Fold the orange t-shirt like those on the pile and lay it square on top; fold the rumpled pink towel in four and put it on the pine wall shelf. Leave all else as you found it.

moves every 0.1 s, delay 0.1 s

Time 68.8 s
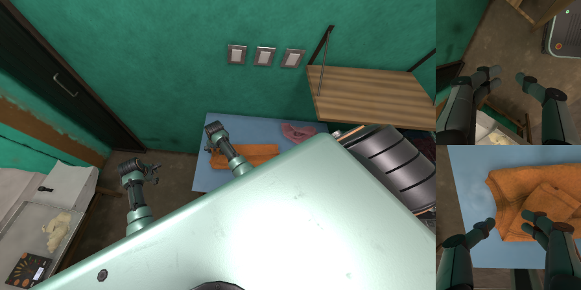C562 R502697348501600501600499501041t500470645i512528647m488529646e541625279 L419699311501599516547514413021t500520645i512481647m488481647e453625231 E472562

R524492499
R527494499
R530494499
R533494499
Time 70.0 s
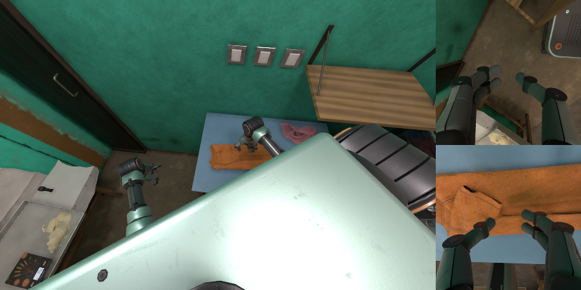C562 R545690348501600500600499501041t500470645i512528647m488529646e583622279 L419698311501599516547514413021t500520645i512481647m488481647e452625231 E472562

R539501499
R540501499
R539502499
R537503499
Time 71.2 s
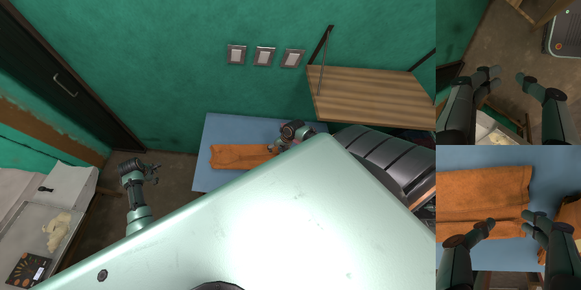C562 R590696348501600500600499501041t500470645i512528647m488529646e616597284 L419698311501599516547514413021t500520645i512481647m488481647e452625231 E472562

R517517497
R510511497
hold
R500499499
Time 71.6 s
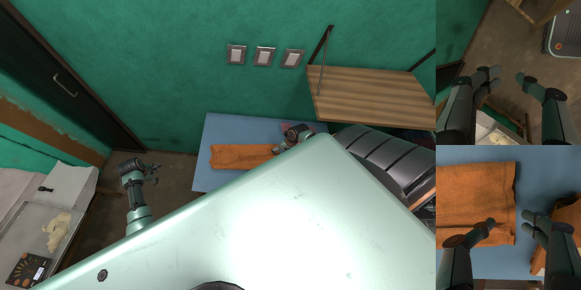C562 R597703348501600500600499500041t500470645i512528647m488529646e614600284 L418698311501599516547514413021t500520645i512481647m488481647e452625231 E472562

hold
R499499499
R498501499
R498504499
R496507498
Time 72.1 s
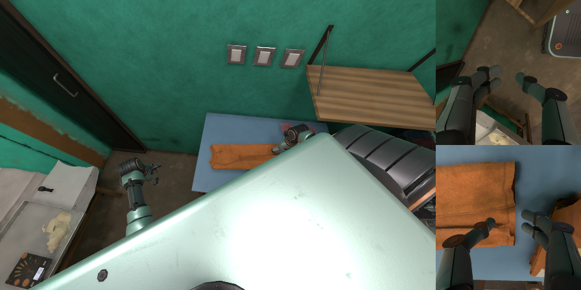C562 R597703348501600500600499501041t500470645i512528647m488529646e614600284 L418698311501599516547514413021t500520645i512481647m488481647e452625231 E472562

R495507498
R495508498
R495509499
R494509499
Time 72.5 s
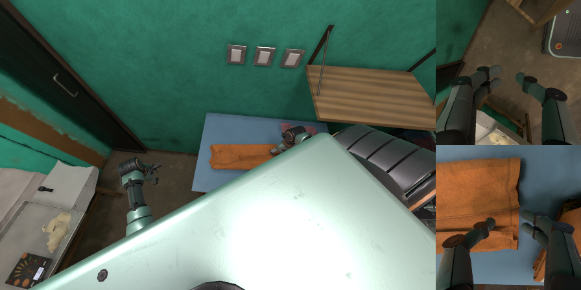C562 R596707347501600500600499500041t500470645i512528647m488529646e610604283 L419698311501599516547514413021t500520645i512481647m488481647e452625231 E472562

R495508498
R496507499
R497506498500500499500
R498503499
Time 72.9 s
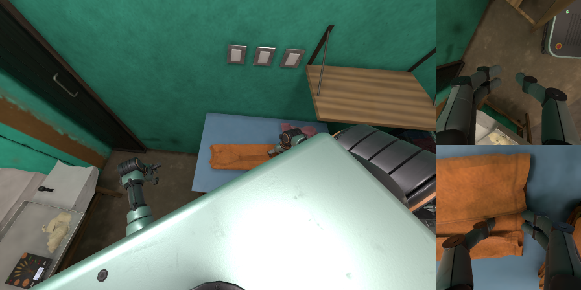C562 R594711347501600500600499501041t500471645i512528647m488529646e606607283 L419698311501599516547514413021t500520645i512481647m488481647e452625231 E472562

hold
hold
hold
Rt500498501m500499501
R500501498
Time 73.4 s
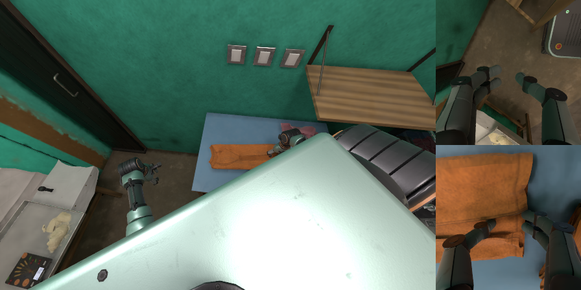C562 R593712348502600500600498501040t500472645i512529646m488529646e606608284 L419699312501599516547514413021t500520645i512481647m488481647e452625232 E472562

hold
Rt500498501
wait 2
Rt500505500i500495500m500494500
R499501499
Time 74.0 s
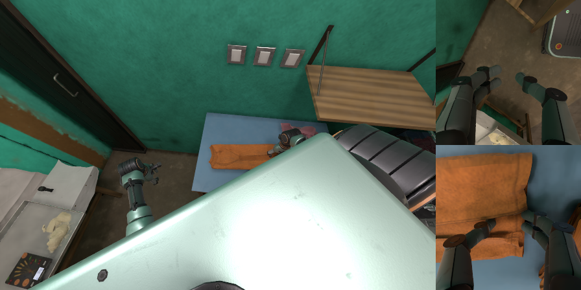C562 R593711348502600500600498501040t500471646i512528646m488528647e606608283 L419698311501599516547514413021t500520645i512481647m488481647e452625232 E472562

Rt500505500
Rt500505500i500495500m500494500
Rt500505500i500495500m500494500
Rt500505500
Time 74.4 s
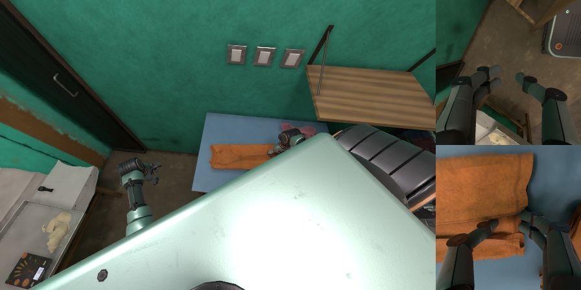C562 R593711348502600500600498501029t500476646i512523646m488522647e606608283 L419698311501599516547514413021t500520645i512481647m488481647e452625232 E472562

Rt500505500i500495500m500495500
Rt500505500i500496500m500495500
Rt500505500i500496500m500495500
R500502498t500505500i500496500m500495500
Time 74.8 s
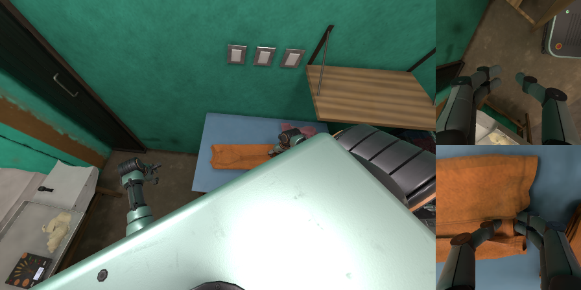C562 R593711348502600500600498501019t500481646i512518646m488517647e606608283 L419698311501599516547514413021t500520645i512481647m488481647e452625232 E472562

Rt500505500i500496500m500495500
R501501498t500505500i500496500m500495500
Rt500505500i500496500m500495500
Rt500505500i500496500m500495500
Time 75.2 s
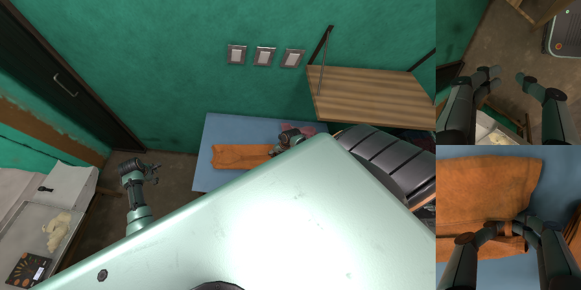C562 R593711348502600500600498501010t500486646i512514646m488511647e606608283 L419699311501599516547514413021t500520645i512481647m488481647e453625232 E472562

Rt500506500i500496500m500495500
Rt500506500i500496500m500495500
R501502498t500501499i500495500m500495500
R501502498t500500499i500495500m500494500
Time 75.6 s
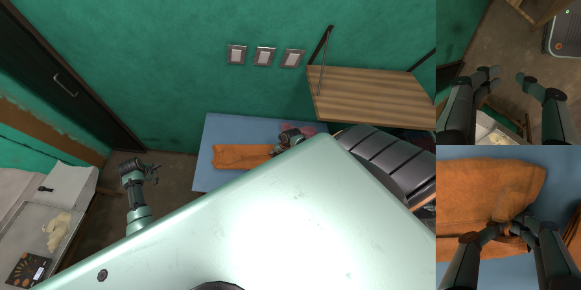C562 R593711348501600500600499501003t500490647i512511647m488508647e606608284 L419699311501599516547514413021t500520645i512481647m488481647e453625232 E472562

Ri500494500m500493499
Ri500494499
Ri500494499m500499499
R499501498i500494499
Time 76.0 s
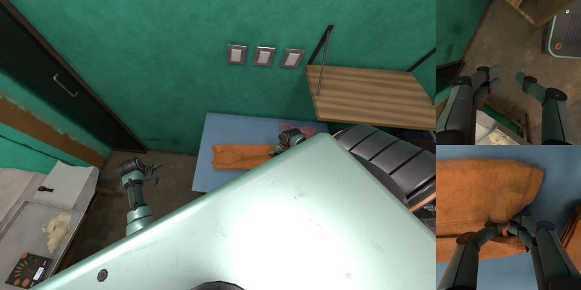C562 R593711348502600500600498501002t500487646i512507647m488504647e606608284 L419699311501599516547514413021t500520645i512481647m488481647e452625232 E472562

Rt500502499i500494499
Rt500506498i500496498m500495498
Rt500515493i500489494m500488494
Rt500523488i500483491m500481491
Rt500524487i500483491m500481490
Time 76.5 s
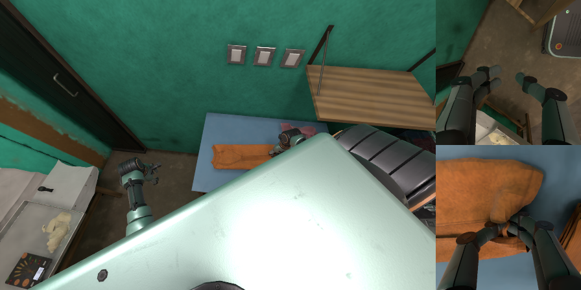C562 R593711348502600500600498501000t500488646i512504646m488504646e606608283 L419698311501599516547514413021t500520645i512481647m488481647e452625232 E472562

R500501498
hold
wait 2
R500502499
hold
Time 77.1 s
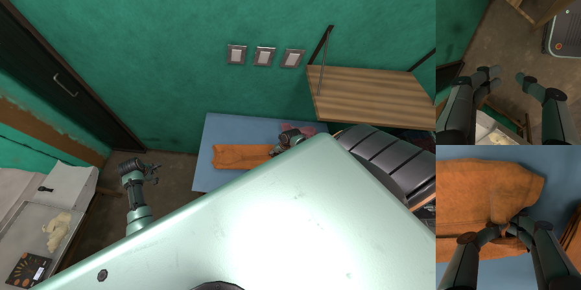C562 R593712348502600500600498501000t500489645i512503645m488502646e606608283 L419698311501599516547514413021t500520645i512481647m488481647e452625232 E472562

R500501498
hold
hold
hold
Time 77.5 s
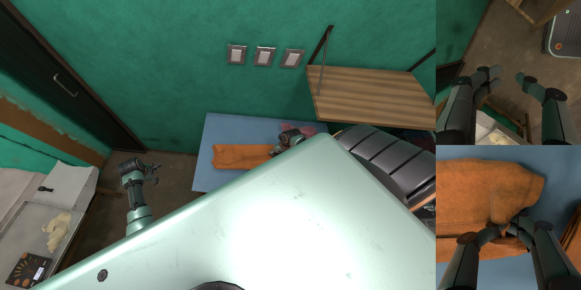C562 R593712348502600500600498501000t500489645i512503645m488502646e606608283 L419699311501599516547514413021t500520645i512481647m488481647e452625232 E472562

R500502498
hold
R500501498
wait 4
R499492499500500498500
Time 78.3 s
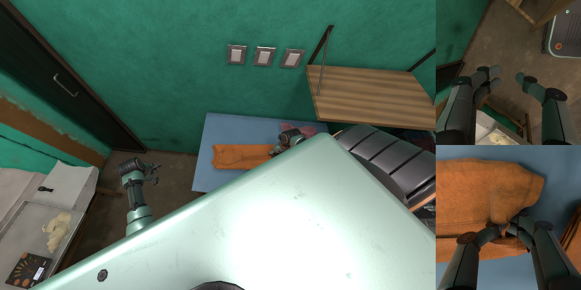C562 R593712348502600500600498501000t500489645i512503645m488502646e606608283 L419698311501599516547514413021t500520645i512481647m488481647e452625232 E472562

R498485498500500496500
R496481499500500495500
R495480498500500495500
R493479499500500494500
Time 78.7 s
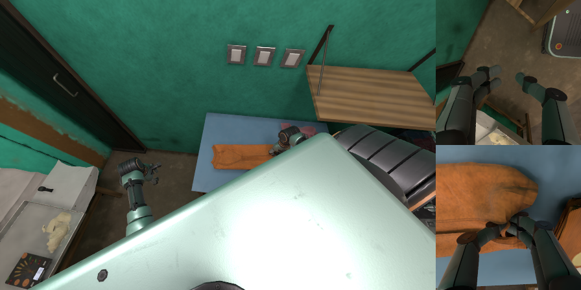C562 R592706347507600500600493501000t500489645i512503645m488502646e608606282 L418698311501599516547514413021t500520645i512481647m488481647e452625231 E472562

R492480499500500494500
R490481499500500495500
R488482499500500495500
R486482499500500495500
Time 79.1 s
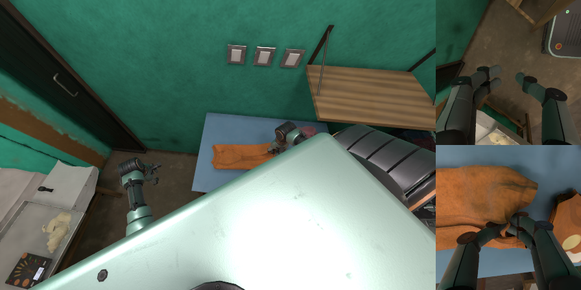C562 R589698347515599500599485501000t500490645i512503645m488502646e609605282 L419698311501599516547514413021t500520645i512481647m488481647e452625231 E472562

R485482499500500495500
R484483499500500495500
R484484499500500495500
R490490499
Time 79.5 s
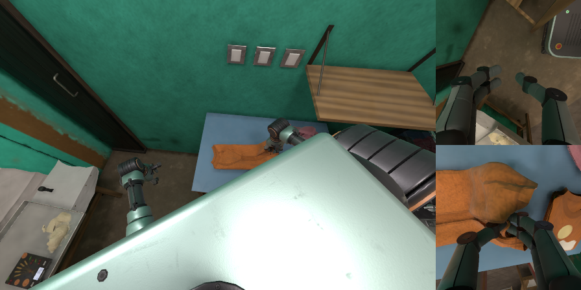C562 R582690347523597501597477501000t500490645i512503645m488502646e607607281 L419698311501599516547514413021t500520645i512481647m488481647e452625231 E472562

hold
hold
hold
hold
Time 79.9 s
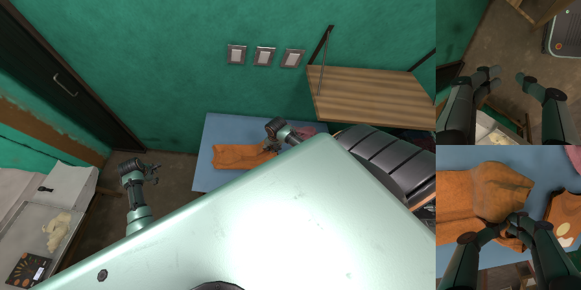C562 R581689347524597500597476501000t500490645i512503645m488502646e605609281 L419698311501599516547514413021t500520645i512481647m488481647e452625231 E472562

R499499499
R498499499
hold
hold
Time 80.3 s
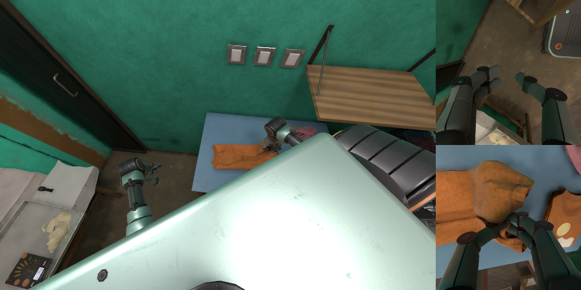C562 R580689347524597500597476501000t500490645i512503645m488502646e605609281 L419698311501599516547514413021t500520645i512481647m488481647e452625231 E472562

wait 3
R493494498500500498500
R487489499500501496500
R484487499500501496500
R483488499499500496500
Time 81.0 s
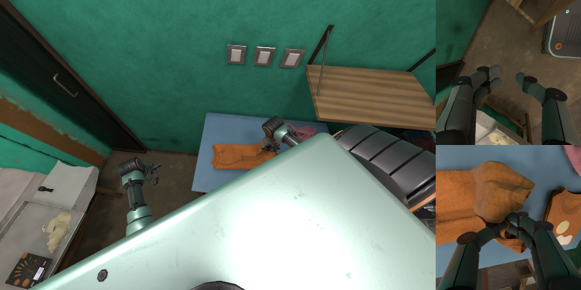C562 R578687347527596500596473500000t500490645i512503645m488502646e602611281 L419698311501599516547514413021t500520645i512481647m488481647e452625231 E472562

R481489499500500495500
R480490499500500495500
R479491499500500495500
R476491499500500495500
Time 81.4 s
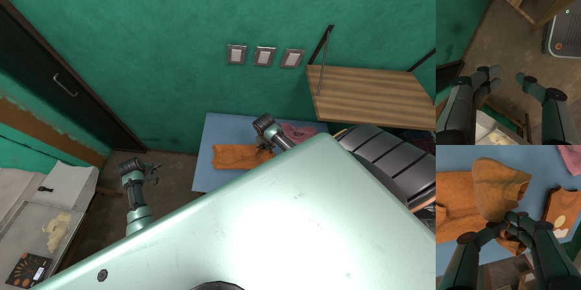C562 R570682347533594500594467500000t500490645i512503645m488502646e592617280 L419698311501599516547514413021t500520645i512481647m488481647e452625231 E472562

R474492499500500494500
R472493499500500494500
R470494499500500494500
R470495499500500495500
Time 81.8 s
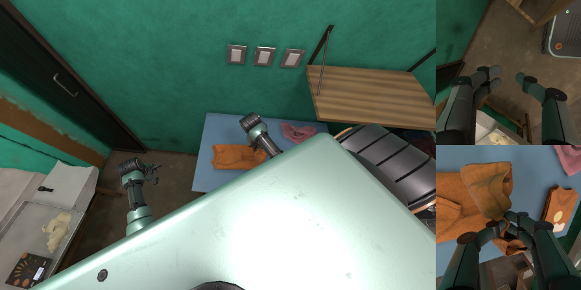C562 R559679347541591499591459500000t500490645i512503645m488502646e576624279 L419698311501599516547514413021t500520645i512481647m488481647e452625231 E472562

R468497499
R468500500501499501500
R468502500501500502500
R469504499500500502500
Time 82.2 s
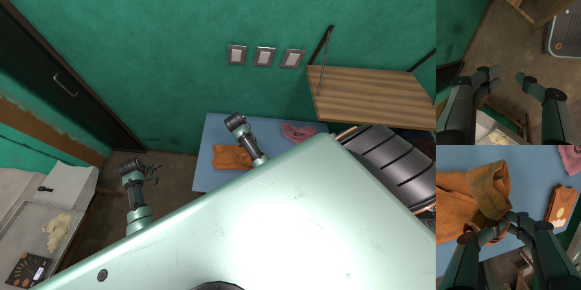C562 R546678347544590500590456501000t500490645i512503645m488502646e559627277 L419699311501599516547514413021t500520645i512481647m488481647e453625231 E472562

R469507499500500503500
R471509499500500503500
R472511500500500503500
R474513499
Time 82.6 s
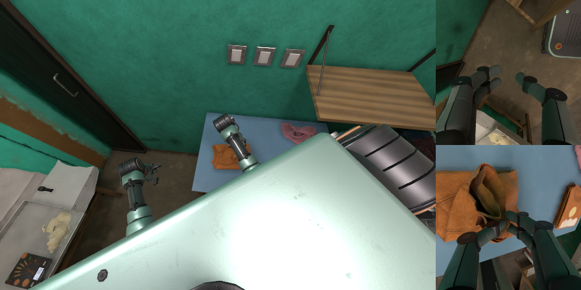C562 R533682347541591500591459500000t500490645i512503645m488502646e547627278 L419699311501599516547514413021t500520645i512481647m488481647e453625231 E472562

R477514499501500502500
R480515499501500503500
R483516499500500503500
R486516499500500502500
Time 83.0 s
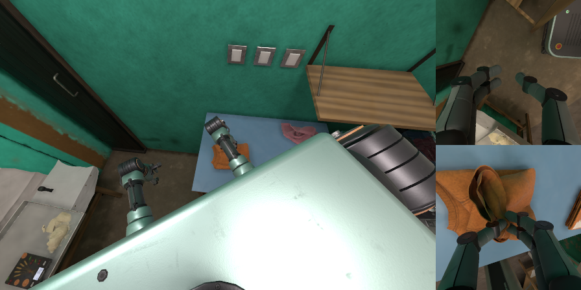C562 R522688347538592500592462500000t500490645i512503645m488502646e539625279 L419699311501599516547514413021t500520645i512481647m488481647e453625231 E472562

R488516500500500502500
R490516500500500502500
R493515499501500502500
R495514499501500502500
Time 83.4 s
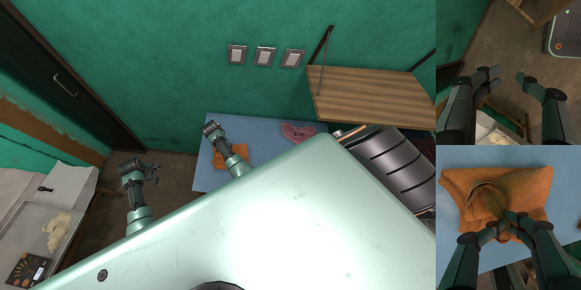C562 R516696347536593499593464500000t500490645i512503645m488502646e536624281 L419699311501599516547514413021t500520645i512481647m488481647e453625231 E472562

R496514499500500502500
R497514499
R499514499500500502500
R499512500
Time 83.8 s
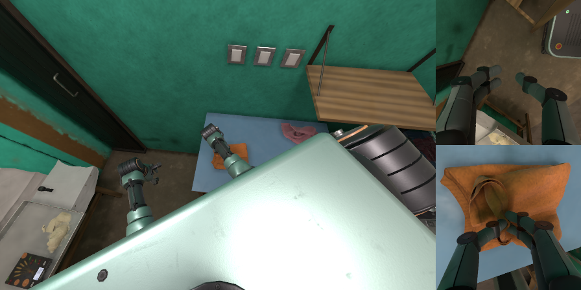C562 R514702347534594499594466500000t500490645i512503645m488502646e535624283 L419698311501599516547514413021t500520645i512481647m488481647e453625231 E472562

R500507500
hold
hold
hold
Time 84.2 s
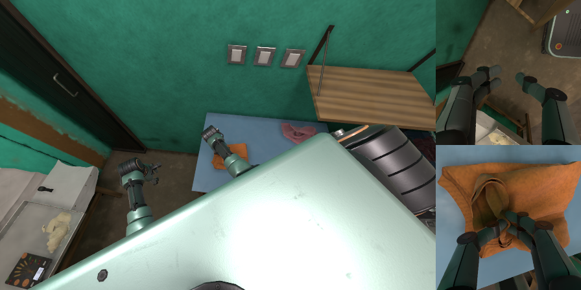C562 R514706347533595500595467500000t500490645i512503645m488502646e535624284 L419699311501599516547514413021t500520645i512481647m488481647e453625231 E472562

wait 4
R501499499
hold
hold
R499500500501499502500
R497501500501499503500
R497502499500500503500
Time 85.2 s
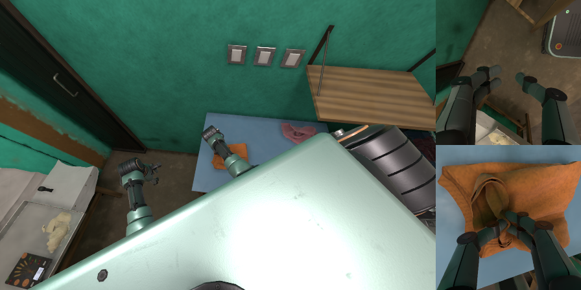C562 R514706347532595500595468501000t500490645i512503645m488502646e536624284 L419699311501599516547514413021t500520645i512481647m488481647e453625231 E472562

R497501499500500503500
R498500499
hold
hold
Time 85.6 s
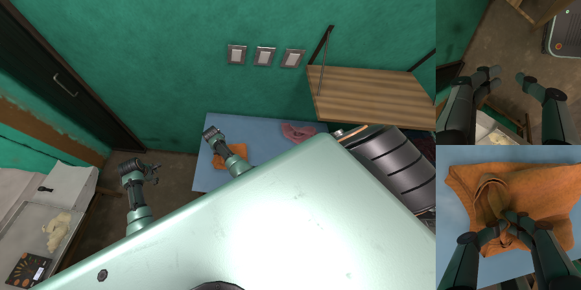C562 R512707347528596500596472501000t500490645i512503645m488502646e536624283 L419699311501599516547514413021t500520645i512481647m488481647e453625231 E472562

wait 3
R500499500500500502500t500520489i500487493m500485492
R499499500500500504500t500509495i500498497m500497497
R500499499500500504500t500496500i500511501m500511500
R499499499500500504500t500491501i500515502m500516501
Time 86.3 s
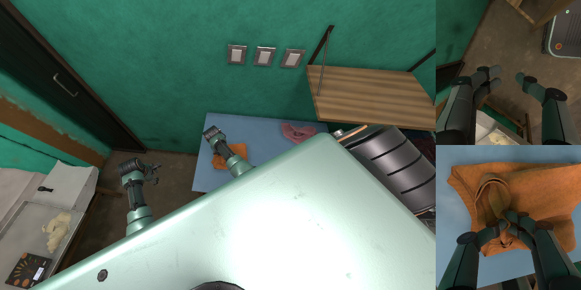C562 R512707347525597500597475501000t500490645i512504645m488504646e537624283 L419699311501599516547514413021t500520645i512481647m488481647e453625231 E472562

R499500499500500504500t500489501i500516502m500516501
R498500499500500504500i500510501
R498499500501500504500t500497500i500504500m500504500
R497499500501500504500
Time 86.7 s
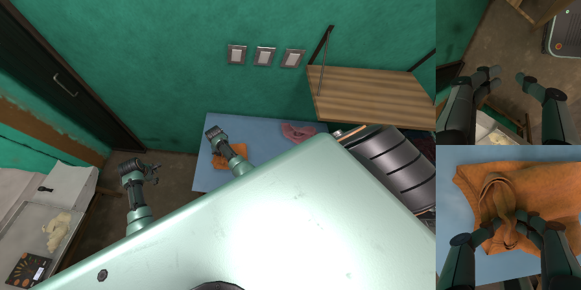C562 R511707347519598500598481501023t500480645i512519647m488519647e539625282 L419699311501599516547514413021t500520645i512481647m488481647e453625231 E472562

R497499499500500504500i500499500m500499500
R496499499500500505500
R494499499500500505500
R493500499500500505500
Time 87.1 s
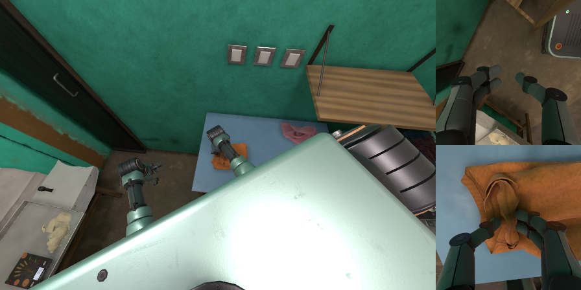C562 R509707347512599501599488501022t500480645i512519647m488519647e541625282 L419699311501599516547514413021t500520645i512481647m488481647e453625231 E472562

R491500499500500506500
R491500499500500506500
R490499499500500506500
R490499499500500506500
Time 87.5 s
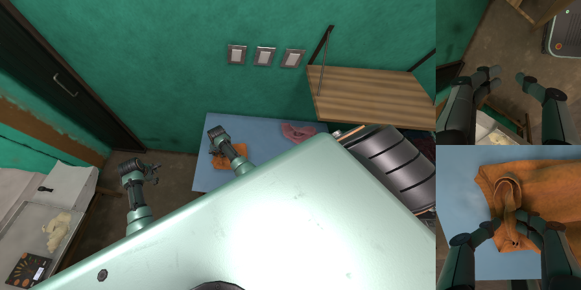C562 R505707347504600500600496501022t500480645i512519647m488519647e541625281 L419699311501599516547514413021t500520645i512481647m488481647e453625231 E472562

R489499499500500507500
R488499499500500507500
R488499500500500506500
R488499500500500505500
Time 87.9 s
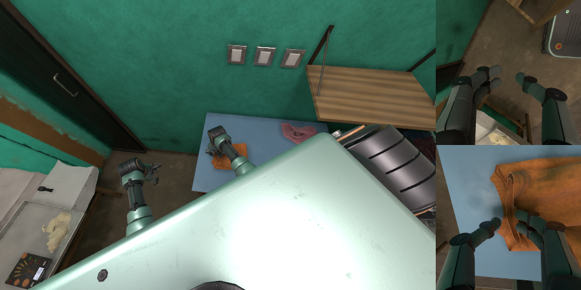C562 R499707347494600500600506501022t500480645i512519647m488519647e542625281 L419698311501599516547514413021t500520645i512481647m488481647e453625231 E472562

R488499499500500505500
R488499499500500505500
R491496499500500505500
R495492499500500505500
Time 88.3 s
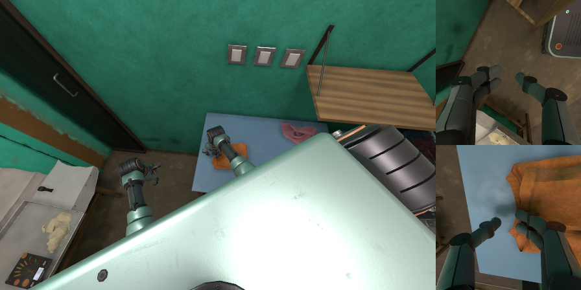C562 R494707347487599500599513501022t500480645i512519647m488519647e541625282 L419699311501599516547514413021t500520645i512481647m488481647e453625231 E472562

R498486499500500505500
R501481499500500505500
R507480499
R515482498500500500500
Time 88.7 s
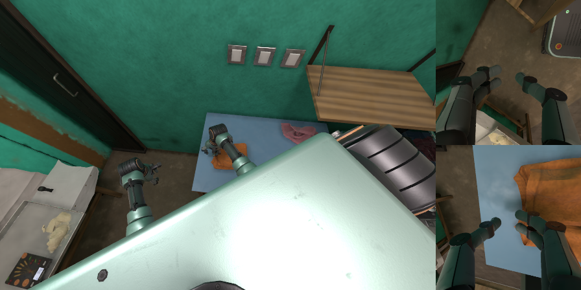C562 R493701347480598500598520501022t500480645i512519647m488519647e543626280 L419699311501599516547514413021t500520645i512481647m488481647e453625231 E472562

R524484499500500498500
R532486499500500498500
R534490500500500498500
R531495499500500497500
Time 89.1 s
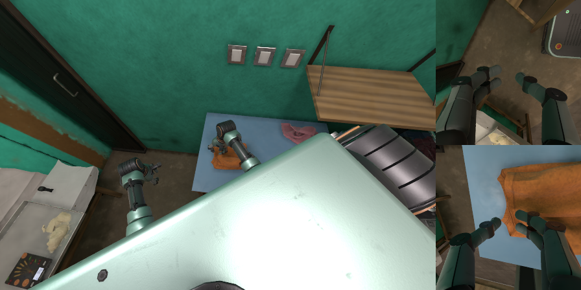C562 R505694347482598500598518501022t500480645i512519647m488519647e551627278 L419699311501599516547514413021t500520645i512481647m488481647e453625231 E472562

R528497499500500496500
R526498500500500496500
R525498499500500496500
R525498499500500496500
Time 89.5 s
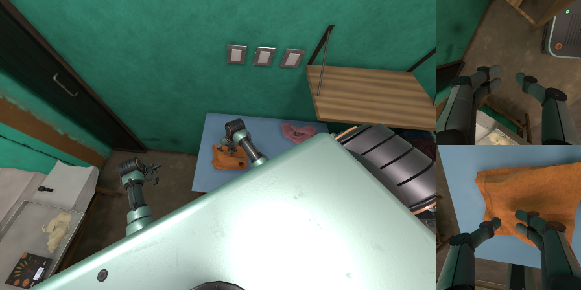C562 R516694347487599500599513501022t500480645i512519647m488519647e560627277 L419698311501599516547514413021t500520645i512481647m488481647e453625231 E472562

R526498499500500496500
R525498499500500497500
R524498499500500497500
R523499499500500497500
